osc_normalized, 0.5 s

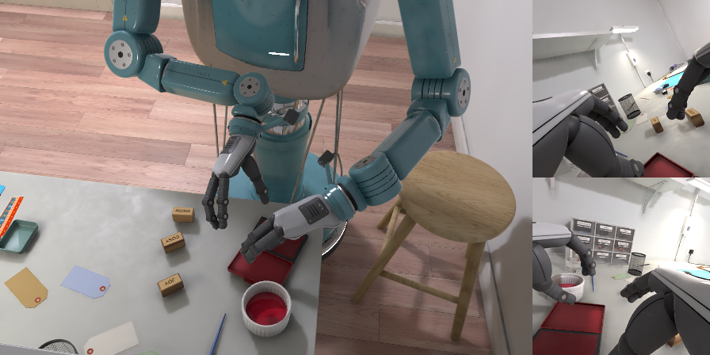R 430 98 60, 43 44 -79, 88 -39 26, 96, tips 10 -12 122, 21 103 125, 4 105 125. L 502 163 76, 33 -50 -80, -79 33 -52, 45, tips 15 -16 125, 21 -77 126, 4 -77 126. Camera 901 338 755, -61 -25 -75, -40 92 1

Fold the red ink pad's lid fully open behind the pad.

[-0.074, -0.169, 0.196, 0.000, 0.000, 0.000, -1.00, 0.015, 0.005, 0.005, 0.000, 0.007, 0.000, 0.000, 0.000, 0.000, -0.114, 0.095, 0.221, 0.000, 0.000, 0.000, -0.99, 0.003, 0.143, -0.011, 0.001, -0.136, -0.007, -0.001, -0.150, 0.002]
